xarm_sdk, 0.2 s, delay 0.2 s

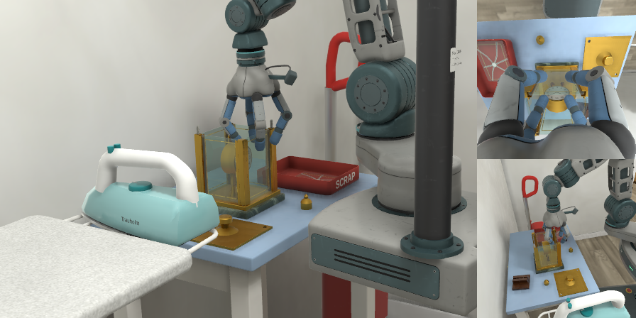R 495 -73 155, -3 -2 -100, 62 78 -3, 53, tips 0 -36 157, 35 0 157, 0 36 157, -37 0 157. Base. Camera -613 1124 560, 67 -69 -26, -72 -69 -4
arm.set_servo_cartesian([494.9, -73.1, 155.3, -178.2, -0.7, 141.4])
arm.set_gripper_position(281)
arm.move_thumb(0.0, -36.0, 157.2)
arm.move_index(35.1, 0.0, 157.5)
arm.move_middle(0.0, 35.9, 157.0)
arm.move_ring(-36.6, 0.0, 157.2)
base.move(0.0, 0.0, 0.0)

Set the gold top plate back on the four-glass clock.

arm.set_servo_cartesian([494.9, -73.1, 164.3, -178.2, -0.6, 141.4])
arm.set_gripper_position(277)
arm.move_thumb(0.0, -36.1, 157.4)
arm.move_index(35.7, 0.0, 157.7)
arm.move_middle(0.0, 36.0, 157.2)
arm.move_ring(-36.4, 0.0, 157.4)
